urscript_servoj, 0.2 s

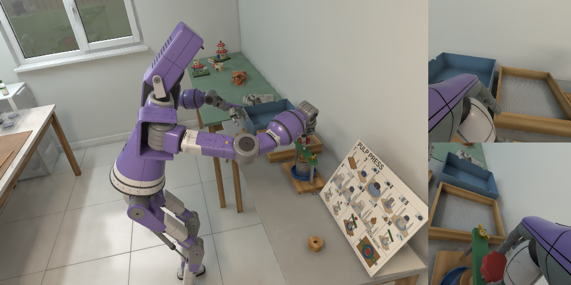R joints 97 23 -56 56 83 -72 -35, 654 -102 214, 0 0 -100, 52 86 0, 29, tips 15 17 125, 15 78 126, 6 44 74, -10 41 66. L joints 4 60 9 122 57 -44 58, 454 284 142, 22 -60 -77, -94 -34 0, 27, tips 15 -18 124, 15 -76 126, 6 -43 74, -10 -40 66. Torso joints 458. Base. Camera 158 -1215 998, 7 84 -54, 98 -16 -12
servoj([1.6881, 0.4100, -0.9799, 0.9754, 1.4441, -1.2605, -0.6135]) # right
rq_move(179) # right
set_thumb([0.015, 0.017, 0.125]) # right
set_index([0.015, 0.078, 0.126]) # right
set_middle([0.006, 0.044, 0.074]) # right
set_ring([-0.010, 0.041, 0.066]) # right
servoj([0.0726, 1.0399, 0.1639, 2.1258, 0.9928, -0.7617, 1.0040]) # left
rq_move(185) # left
set_thumb([0.015, -0.018, 0.124]) # left
set_index([0.015, -0.076, 0.126]) # left
set_middle([0.006, -0.043, 0.074]) # left
set_ring([-0.010, -0.040, 0.066]) # left
set_torso([0.458])
set_base([0.000, 0.000, 0.0000])

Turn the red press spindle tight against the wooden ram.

rq_move(225) # right
set_thumb([0.016, 0.031, 0.123]) # right
set_index([0.017, 0.063, 0.124]) # right
set_middle([0.006, 0.044, 0.071]) # right
set_ring([-0.010, 0.041, 0.063]) # right
set_index([0.015, -0.076, 0.125]) # left
set_ring([-0.010, -0.041, 0.065]) # left
